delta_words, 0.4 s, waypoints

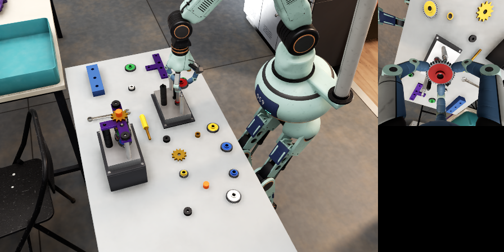R -25 974 1076, 0 100 -1, -95 0 -31, 48, tips 0 -33 137, 27 15 135, -27 16 135. Base. Camera 1147, 0 75 67, 100 -1 0

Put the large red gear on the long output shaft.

R left 28 down 3 away 67 tipaway 0 close 15t500506498i493497498m507495497 B500500500
